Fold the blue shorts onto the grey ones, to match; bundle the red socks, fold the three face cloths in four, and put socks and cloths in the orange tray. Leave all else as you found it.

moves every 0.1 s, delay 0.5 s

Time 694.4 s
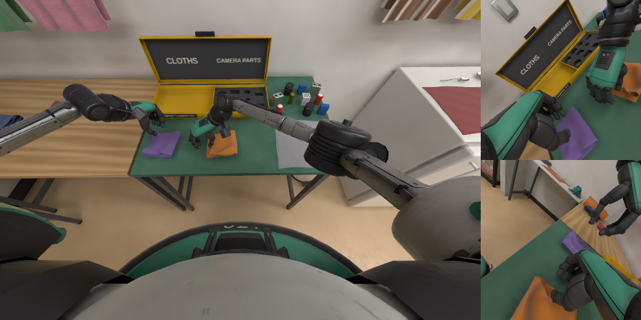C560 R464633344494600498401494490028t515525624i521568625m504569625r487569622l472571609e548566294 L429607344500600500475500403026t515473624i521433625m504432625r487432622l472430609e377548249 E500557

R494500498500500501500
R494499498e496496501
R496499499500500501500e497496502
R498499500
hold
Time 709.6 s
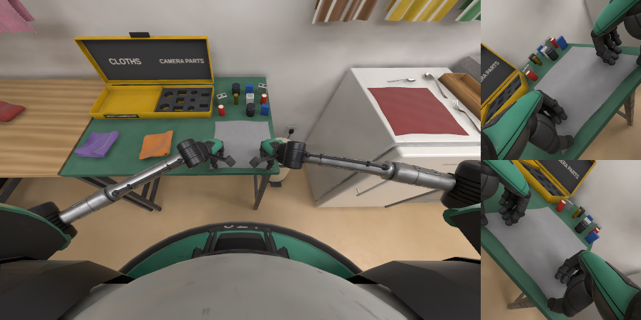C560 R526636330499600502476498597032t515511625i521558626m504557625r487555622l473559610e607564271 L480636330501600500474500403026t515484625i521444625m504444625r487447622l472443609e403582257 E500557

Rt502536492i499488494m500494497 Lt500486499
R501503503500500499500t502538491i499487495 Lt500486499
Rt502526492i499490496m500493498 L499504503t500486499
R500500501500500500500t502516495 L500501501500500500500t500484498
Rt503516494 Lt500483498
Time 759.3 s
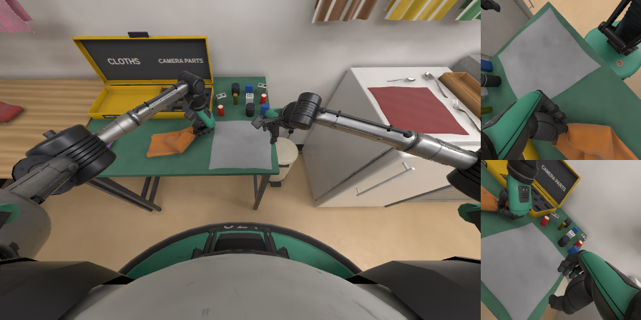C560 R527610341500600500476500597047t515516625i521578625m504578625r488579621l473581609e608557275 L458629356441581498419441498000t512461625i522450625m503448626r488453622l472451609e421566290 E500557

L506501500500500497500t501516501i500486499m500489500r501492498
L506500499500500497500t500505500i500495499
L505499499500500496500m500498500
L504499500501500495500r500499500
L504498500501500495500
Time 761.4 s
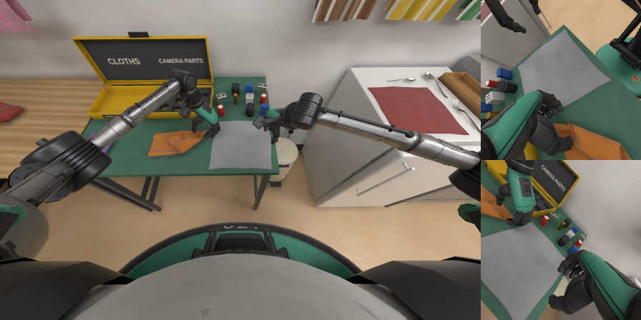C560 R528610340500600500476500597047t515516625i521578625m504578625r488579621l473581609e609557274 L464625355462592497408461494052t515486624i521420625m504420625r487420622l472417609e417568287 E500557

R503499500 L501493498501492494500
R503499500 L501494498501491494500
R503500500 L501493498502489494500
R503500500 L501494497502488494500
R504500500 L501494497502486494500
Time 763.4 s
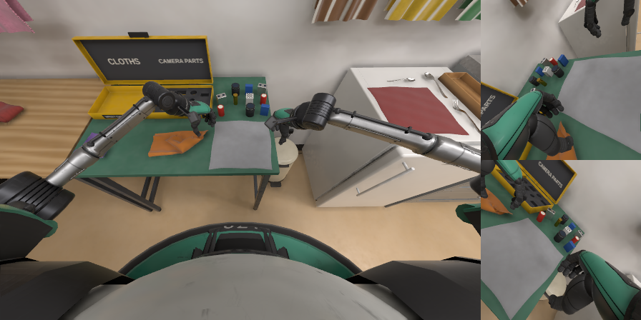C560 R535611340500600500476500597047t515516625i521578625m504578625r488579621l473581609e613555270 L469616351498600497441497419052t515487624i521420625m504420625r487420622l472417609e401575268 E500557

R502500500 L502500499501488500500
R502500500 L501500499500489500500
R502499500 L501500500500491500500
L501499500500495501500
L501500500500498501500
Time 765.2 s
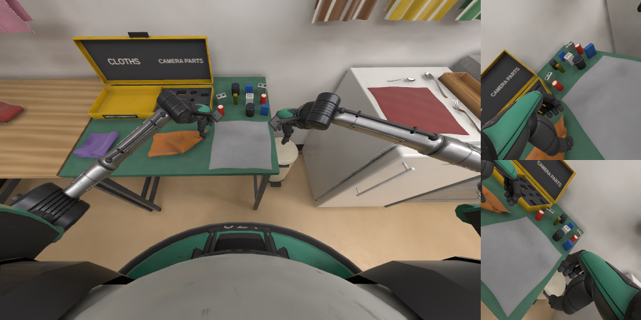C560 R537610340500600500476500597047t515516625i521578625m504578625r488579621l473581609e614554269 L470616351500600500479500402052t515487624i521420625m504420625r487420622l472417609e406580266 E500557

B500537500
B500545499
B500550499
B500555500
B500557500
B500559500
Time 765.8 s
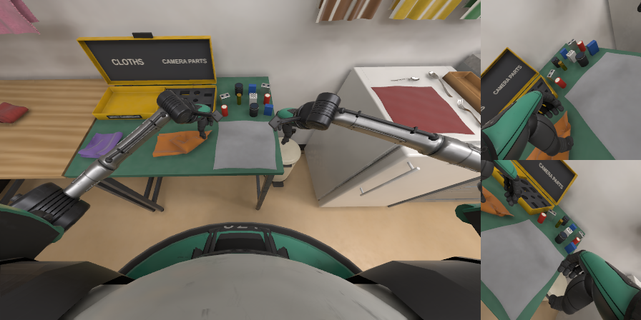C560 R537610341500600500476500597047t515516625i521578625m504578625r488579621l473581609e611554269 L469616351499600500479500402052t515487624i521420625m504420625r487420622l472417609e403580266 E500557

B500558500
B499556499
B499551499
B500545500
B500538500
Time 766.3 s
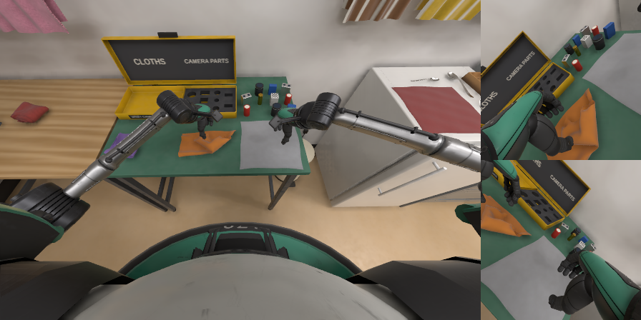C560 R537610341500600500476500597047t515516625i521578625m504578625r488579621l473581609e611554269 L470616351500600500479500402052t515487624i521420625m504420625r487420622l472417609e403580266 E500557

B500529500
L502499500 B500520500
B500510500
hold
hold
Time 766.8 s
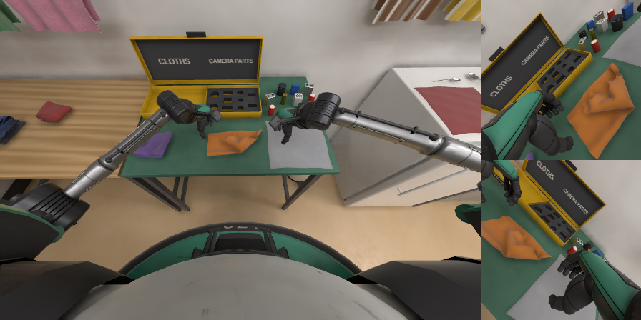C560 R537610341500600500476500597047t515516625i521578625m504578625r488579621l473581609e613554269 L470616351500600500479500402052t515487624i521420625m504420625r487420622l472417609e405580266 E500557

hold
hold
hold
hold
hold
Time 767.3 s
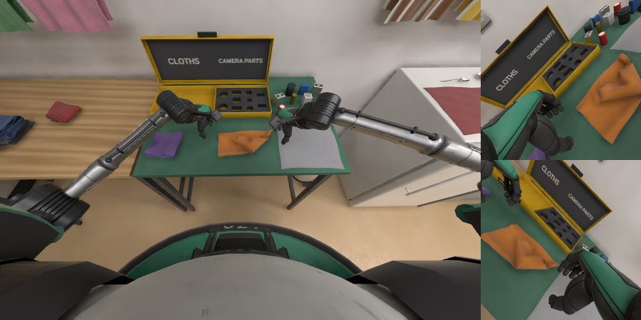C560 R537610341500600500476500597047t515516625i521578625m504578625r488579621l473581609e614554269 L470616351500600500479500402052t515487624i521420625m504420625r487420622l472417609e406580266 E500557

hold
hold
hold
hold
L509506505501499500500
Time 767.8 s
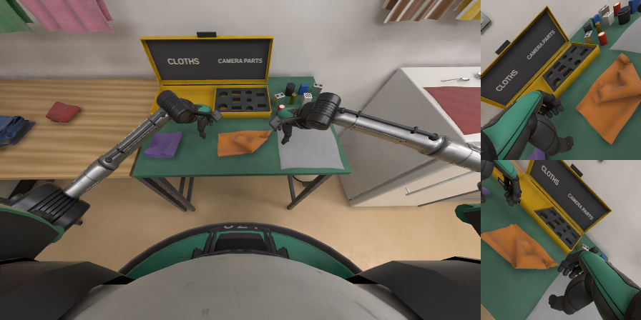C560 R537610341500600500476500597047t515516625i521578625m504578625r488579621l473581609e614554269 L470616351500600500479500402052t515487624i521420625m504420625r487420622l472417609e406580266 E500557

L518514510503497499500
L522523510503497499500
L520529506502498500500
L515531503502499500500
L511529500
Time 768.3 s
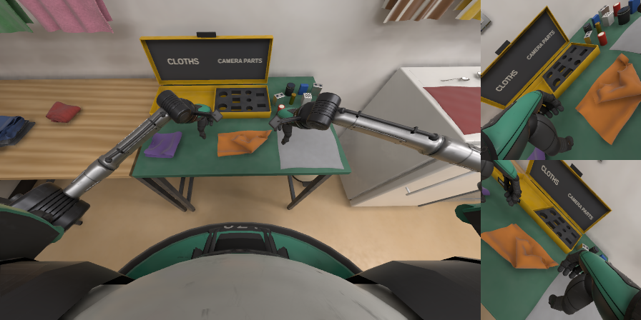C560 R537610341500600500476500597047t515516625i521578625m504578625r488579621l473581609e614554269 L470616351500600500479500402052t515487624i521420625m504420625r487420622l472417609e407581266 E500557

L506518499
hold
L500500500
hold
hold
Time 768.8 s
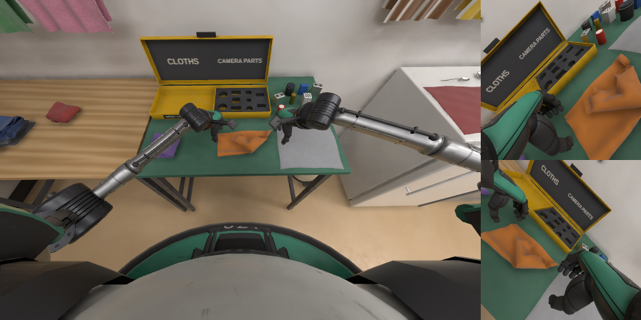C560 R537610340500600500476500597047t515516625i521578625m504578625r488579621l473581609e614554269 L480629355501600504483504402052t515487624i521420625m504420625r487420622l472417609e416586267 E500557

L500500500
L500501500
L500502500
L500503500
L500503500
L500503500
L499503500
L499504500
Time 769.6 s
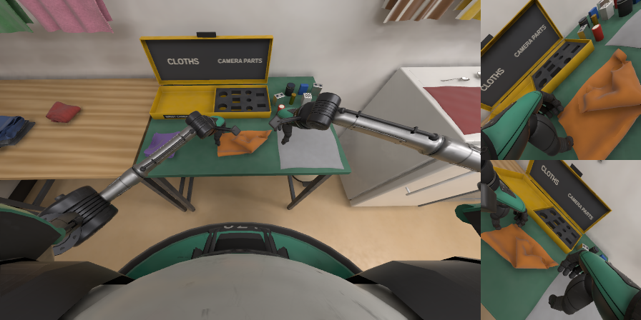C560 R537610341500600500476500597047t515516625i521578625m504578625r488579621l473581609e614554269 L481633355501600504483504402052t515487624i521420625m504420625r487420622l472417609e417587266 E500557

L499504500
L500503500
L500500500
hold
hold
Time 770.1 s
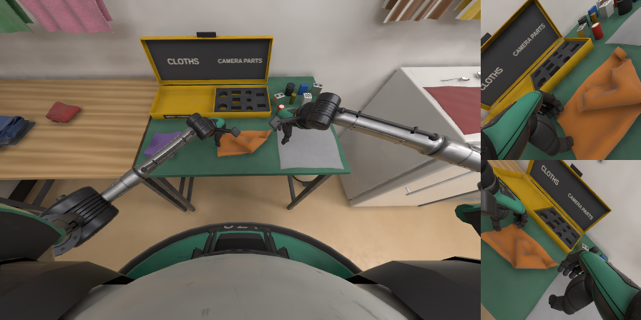C560 R537610341500600500476500597047t515516625i521578625m504578625r488579621l473581609e614554269 L481635355501600504483504402052t515487624i521420625m504420625r487420622l472417609e417587266 E500557

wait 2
Lt501500500
Lt501498500i500501500m500501500r500501500l500501500
L500500499t500495500i500505500m500505500r500505500l500505500
L500500497t500495500
L500500497t500495500i500505500m500505500r500505500l500505500
L499500497t500495500i500504500m500505500r500505500l500505500
L499500497i500504500m500505500r500505500l500505500
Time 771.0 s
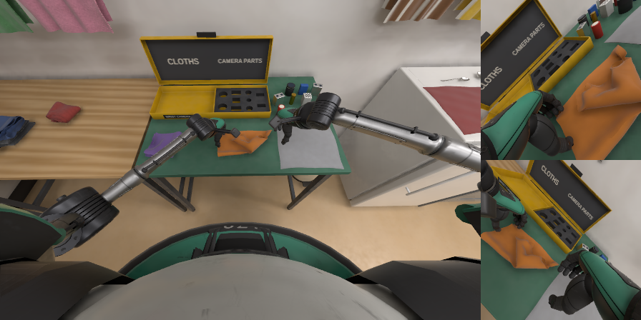C560 R537610341500600500476500597047t515516625i521578625m504578625r488579621l473581609e614554269 L481635355501600504483504402052t515487624i521420625m504420625r487420622l472417609e418587266 E500557

L499500496t500496500i500504500m500505500r500505500l500505500
L500501496t500496500i500504500m500505500r500505500l500505500
L500501496t500496500i500504500m500505500r500505500l500505500
L499500497t501496500i500504500m500505500r500505500l500505500
L499500497501500500500t501496500i500504500m500505500r500505500l500505500
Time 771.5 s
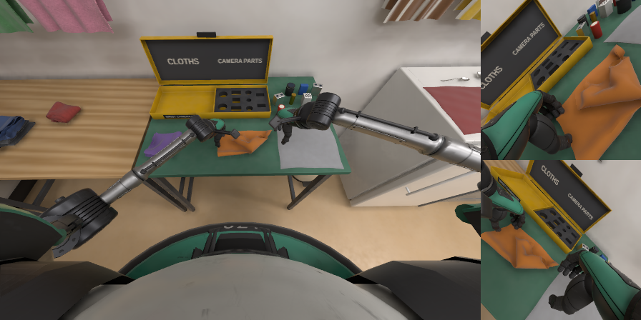C560 R537610341500600500476500597047t515516625i521578625m504578625r488579621l473581609e614554269 L480635353501600504483504402038t515481624i521427625m504428625r487428622l472425609e417587265 E500557

L499500496t501496500i500504500m500505500r500505500l500505500
L500501496t500496500i500504500m500506500r500505500l500505500
L500501496t500496500i500504500m500506500r500505500l500505500
L500500496t500496500i500504500m500506499r500505500l500505500
L499501496t500496500i500504500m500506499r500505500l500505500
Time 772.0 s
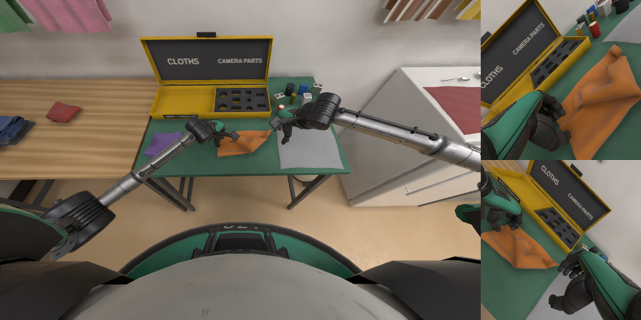C560 R537610341500600500476500597047t515516625i521578625m504578625r488579621l473581609e614554269 L480635352501600504483505402025t515474624i521433625m504435626r487435622l472433609e416588263 E500557

L499501497t500497500i500504500m500506499r500505500l500505500
L499500497t500497500i500505500m500505500r500505500l501505500
L499500496501500500500t500497500i500505500m500504500r500505500l501505500
Lt500496500i500505500m500505500r500505500l500505500
Lt500495500i500506500m500505500r500506500l500505500
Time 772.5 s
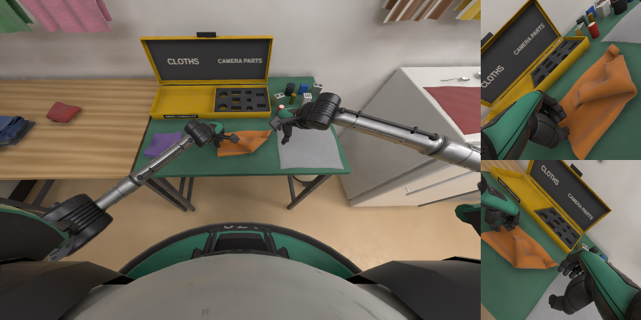C560 R537610341500600500476500597047t515516625i521578625m504578625r488579621l473581609e614554269 L480636350501600505483505402011t515467624i521439625m504443625r487443622l472440609e415588262 E500557

Lt500494500i500506500m500506500l500505500
Lt500493499i500507499
Lt500497499i500508498
L500502500t501487496i499507497m501505497
Lt502476491i499512495m501508496
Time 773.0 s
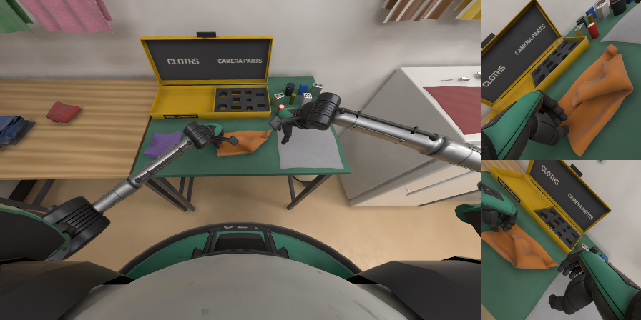C560 R537610341500600500476500597047t515516625i521578625m504578625r488579621l473581609e614554269 L480635349501600506483506402003t515465625i521445626m504449626r487450622l472448609e414588261 E500557

Lt503466486i498516493m501510495
Lt503466485
Lm502510494
hold
hold
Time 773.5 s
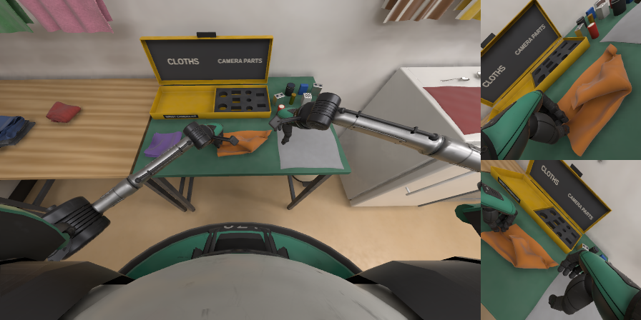C560 R537610341500600500476500597047t515516625i521578625m504578625r488579621l473581609e614554269 L480635349501600506483506402000t515465625i521448626m504451626r487453622l472451609e414588261 E500557

hold
hold
hold
L500496500499500500500
L500489500498501500500
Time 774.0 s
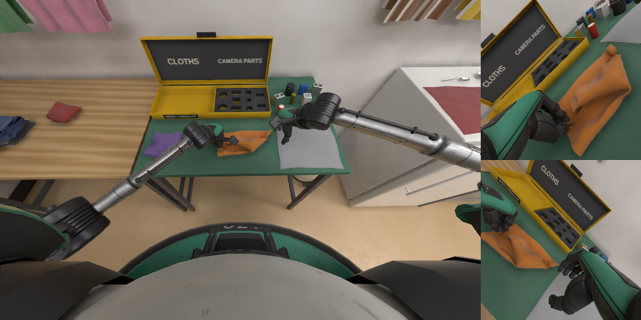C560 R537610341500600500476500597047t515516625i521578625m504578625r488579621l473581609e614554269 L480635349501600506483506402000t516463625i524449626m508450626r487453622l472451609e414588261 E500557

L499483500
L498480500498500500500
L498477500498500501500
L498477499498501501500
L497478497498502500500
L496480496498502500500
L496483496
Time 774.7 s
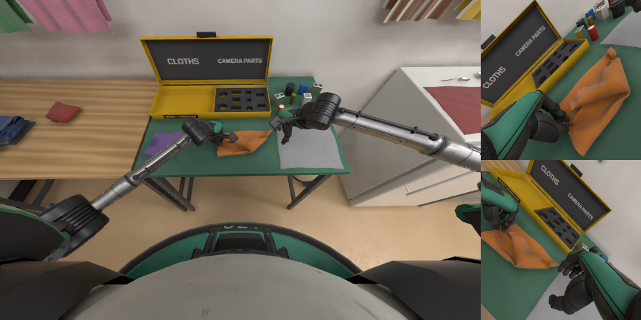C560 R537610340500600500476500597047t515516625i521578625m504578625r488579621l473581609e614554269 L479631348501600504482504402000t516463625i524449626m508450626r487453622l472451609e413587262 E500557

L497486496499501500500
L498492497499501500500
hold
hold
hold
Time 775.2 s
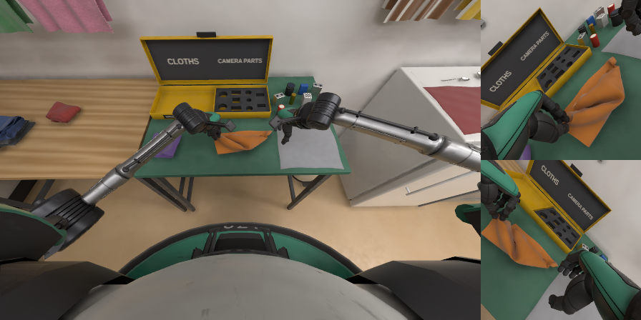C560 R537610341500600500476500597047t515516625i521578625m504578625r488579621l473581609e614554269 L478619347500600501480501402000t516463625i524449626m508450626r487453622l472451609e410584264 E500557

hold
hold
L499496495501501500500
L498492490502501500500
L497491486503501499500
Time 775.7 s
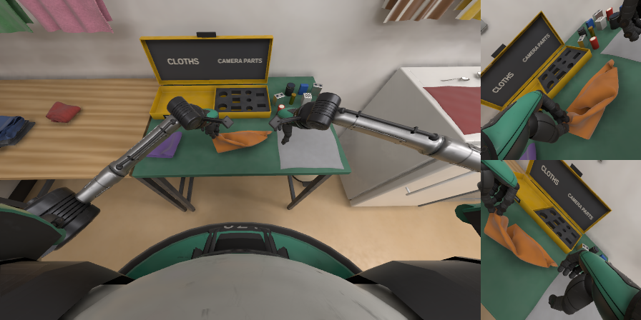C560 R537610341500600500476500597047t515516625i521578625m504578625r488579621l473581609e614554269 L477616346500600500479500402000t516463625i524449626m508450626r487453622l472451609e410583264 E500557

L498491484503501499500
L498493482503501499500
L498497480504501499500e486496486
L498501478504501499500
L499504476504501499500
L499506475503501499500
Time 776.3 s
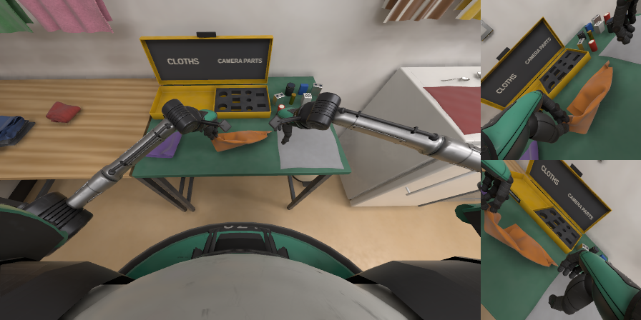C560 R537610341500600500476500597047t515516625i521578625m504578625r488579621l473581609e614554269 L476613341501600504478504403000t516463625i524449626m508450626r487453622l472451609e406583261 E500557

L500508476503501499500
L500510478503501500500
L500512480502501500500
L500513483502500499500
L500514485
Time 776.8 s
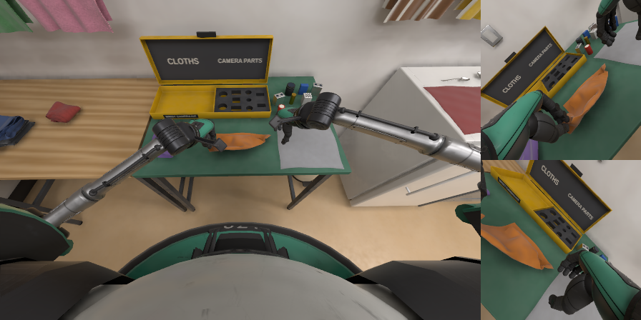C560 R537610340500600500476500597047t515516625i521578625m504578625r488579621l473581609e614554269 L475614329503599511476511403000t516463625i524449626m508450626r487453622l472451609e399581251 E500557

L500513487501500500500
L500512490
L500507494501500500500
hold
L500500500
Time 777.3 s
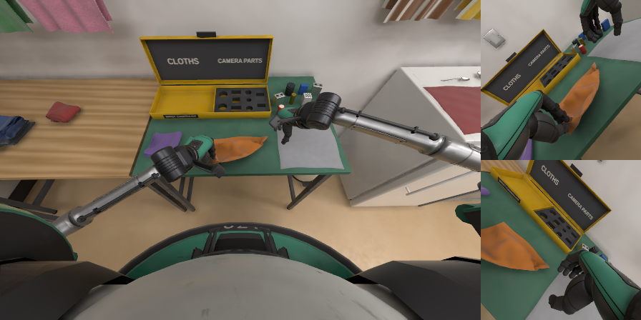C560 R537610341500600500476500597047t515516625i521578625m504578625r488579621l473581609e614554269 L475620320504599515476516404000t516463625i524449626m508450626r487453622l472451609e395581241 E500557

hold
R498500500 L499500500
R491501502500497500500 L498500499500503500500
R482502504500494500500 L498500499499506500500
R474503505500492500500 L497501499499508500500
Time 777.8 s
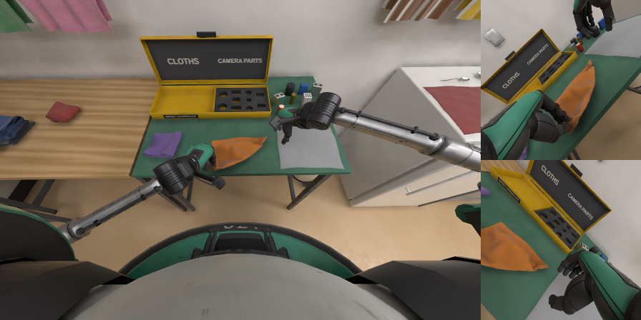C560 R537610340500600500476500597047t515516625i521578625m504578625r488579621l473581609e614554269 L475623317504599516476517404000t516463625i524449626m508450626r487453622l472451609e395581239 E500557

R470506506500492500500 L496501499499509500500
R467509507500491500500 L496501499499509500500
R465511507500490500500 L495501499498510500500
R464513506501489501500 L495501498498511500500
R465515506501490501500e476508516 L495501498499512500500
R466516506500491500500 L496501499499512501500
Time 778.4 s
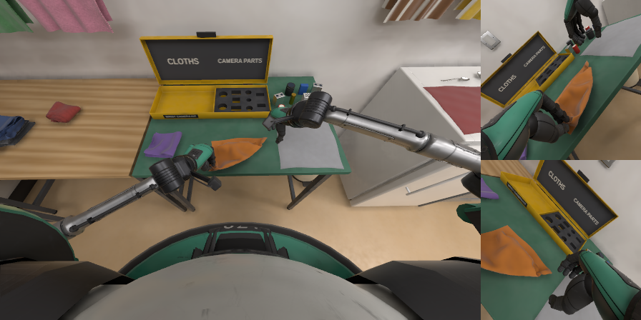C560 R529611342500600500467500595047t515516625i521578625m504578625r488579621l473581609e608557275 L474624316505599515467516407000t516463625i524449626m508450626r487453622l472451609e391576240 E500557

R467516506500491500500 L496501498498511501500
R471519505501492501500 L496501498498510501500
R474520505501493501500 L496501499499509500500
R479519503501494500500 L497501499499508500500
R483516502501495500500 L498500499499507500500
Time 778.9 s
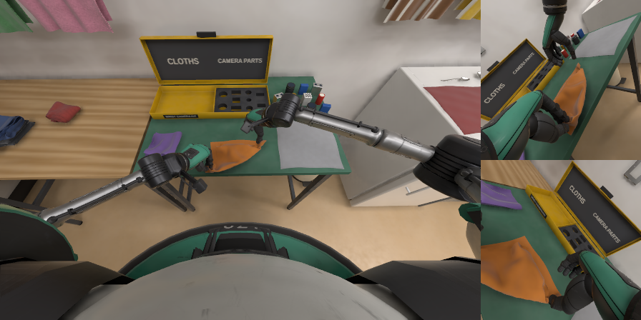C560 R510619346500600500451501587047t515516625i521578625m504578625r488579621l473581609e595562284 L472624316507599512449514415000t516463625i524449626m508450626r487453622l472451609e385569242 E500557

R490509502 L499500499
hold
R500500500
hold
hold
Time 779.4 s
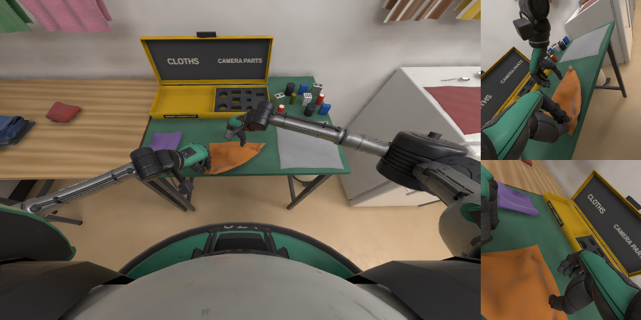C560 R496629349500600500440500580047t515516625i521578625m504578625r488579621l473581609e584567288 L470625315507599508435511424000t516463625i524449626m508450626r487453622l472451609e382563245 E500557

hold
L500500500500501500500
hold
hold
R500499498500499500500
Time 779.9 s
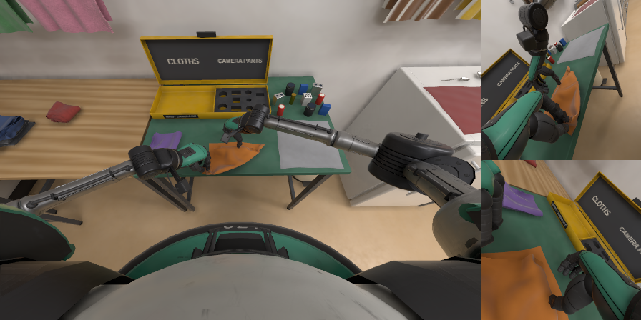C560 R495630349500600500439500579047t515516625i521578625m504578625r488579621l473581609e583568288 L470625315507599507434511426000t516463625i524449626m508450626r487453622l472451609e382563245 E500557

R499500496500498500500
R499500495500498501500
R499501494500498501500
R498501494
R498502494500498500500
R498503495500498500500
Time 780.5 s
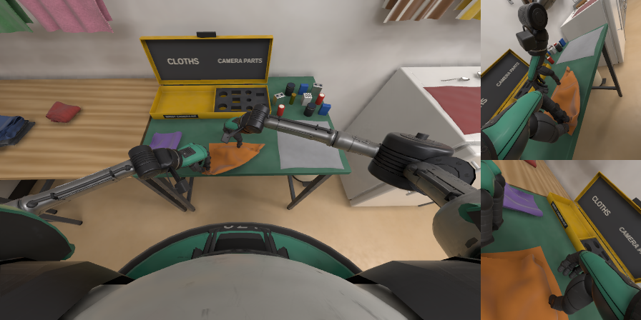C560 R494630349500600500438500578047t515516625i521578625m504578625r488579621l473581609e583568288 L470625315507599507433510426000t516463625i524449626m508450626r487453622l472451609e382563245 E500557

R499504496500498500500
R498504496
R499504497500499501500
R499505498
R499505499500499500500
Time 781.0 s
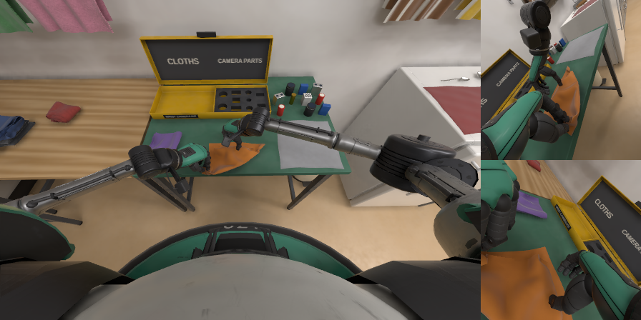C560 R494631346499600501435499576047t515516625i521578625m504578625r488579621l473581609e584568287 L470625315507599507433510426000t516463625i524449626m508450626r487453622l472451609e382563245 E500557

R498505499
R499504499
hold
hold
R500500500
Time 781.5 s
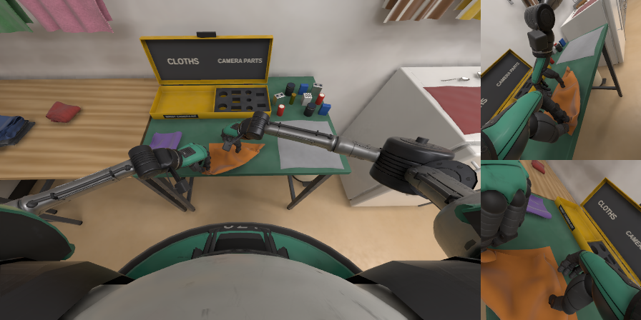C560 R493633344498600501434499575047t515516625i521578625m504578625r488579621l473581609e583569286 L470625315507599507433510426000t516463625i524449626m508450626r487453622l472451609e382563245 E500557

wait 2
Rt500505500i500496501m500495500r500496500l500497500
Rr500495500
Rt500505499i500496500m500495500r500495500l500497500
Rt500506500i500494500m500495500r500495500l500496500
Ri500494500m500495500r500495500
Ri500495500m500495500r500495500l500496500
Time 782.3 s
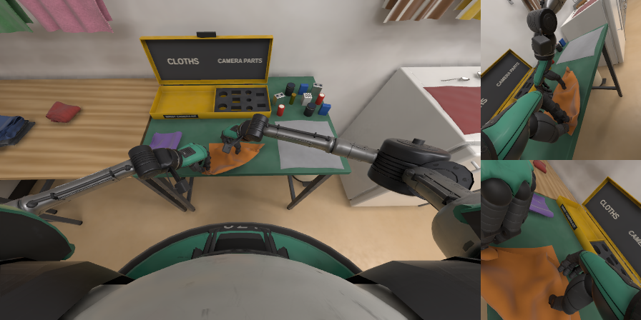C560 R492635344499600501433499574047t515516625i521578625m504578625r488579621l473581609e583570286 L470625315507599507433510426000t516463625i524449626m508450626r487453622l472451609e382563245 E500557

Rt500505500i500494500m500495500r500495500l500496500
Rt500505500i500494500m500495500r500495500l500496500
Rt500506500i500494500m500495500r500495500l500496500
Rt500505500i500494500m500495500r500495500l500495500
Rt500505500i500494500m500495500r500495500l500495500
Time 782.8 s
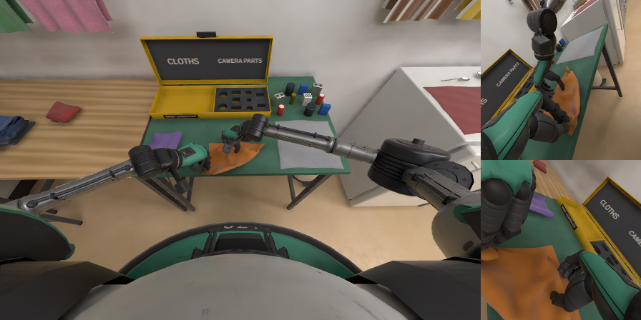C560 R492635344499600501433499574031t515524625i521570626m504570625r488571622l473575609e583570286 L470625315507599507433510426000t516463625i524449626m508450626r487453622l472451609e382563245 E500557

Rt500506500i500494500m500495500r500495500l500495500
Rt500506500i500493500m500495500r500495500l500495500
Rt500506500i500493500m500495500r500495500l500494500
Rt500506500i500493500m500495500r500495500l500494500
Rt500506499i500492498m500494499r500495500l500494500
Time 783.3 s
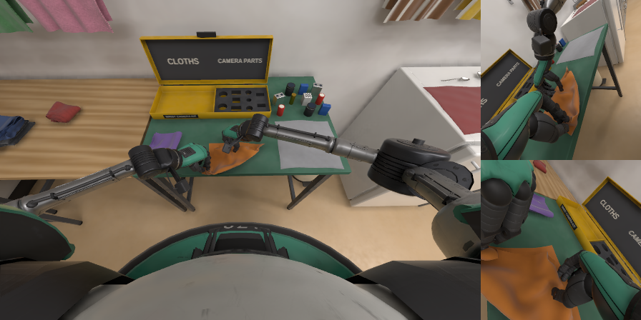C560 R492635344499600501433499574016t515531625i521561626m504562625r488563622l473569610e583570286 L470625315507599507433510426000t516463625i524449626m508450626r487453622l472451609e382563245 E500557

Rt500508499m500494500r500495500l500494500
Rt500506499i500496499m500494500r500495500l500494500
Rt500505498m500494499r500495500l500494500
Rt500510497i499495498m500497498r500495500l500493500
Rt502521493i498489496m500495497
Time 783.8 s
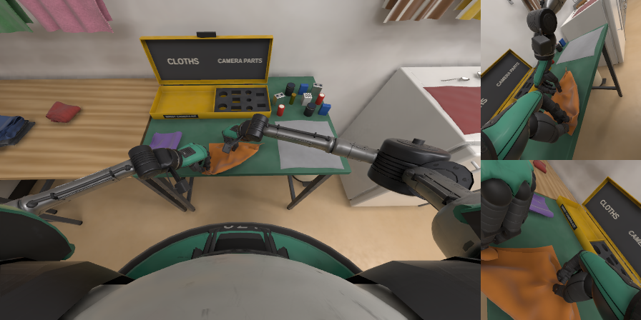C560 R492635344499600501433499574002t515538625i521553626m504555626r488556622l472560610e583570286 L470625315507599507433510426000t516463625i524449626m508450626r487453622l472451609e382563245 E500557

Rt503531487i498484493m501493495
Rt504535484i498482492m501491495
hold
hold
hold
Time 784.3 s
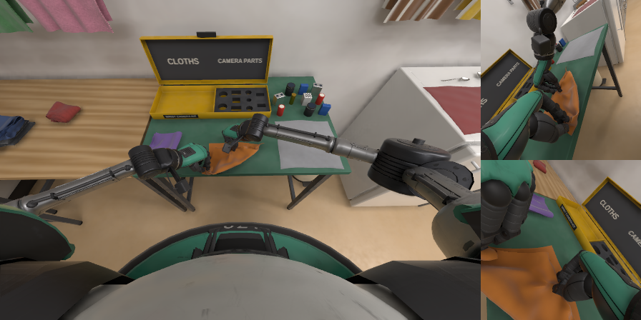C560 R492635344499600501433499574000t515536626i521550625m504551626r487548622l472551610e583570286 L470625315507599507433510426000t516463625i524449626m508450626r487453622l472451609e382563245 E500557

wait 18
R500498500
R500496500 L500499500
R501495500 L500498500
R501494500e503495502
R501493499501500500500 L500498500500499501500
R502492500 L500498500
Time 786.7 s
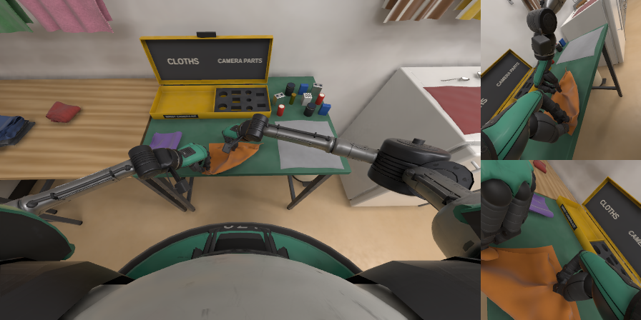C560 R492635344499600501433499574000t515538626i521550625m505552626r488547622l472549610e583570286 L470625315507599507433510426000t516463625i524449626m508450626r487453622l472451609e382563245 E500557

R503493500 L500497500
R502492500 L500497500
R503492499500501500500 L500496501501499500500
R504491499 L500496501
R505490499500501499500 L501496501500499500500
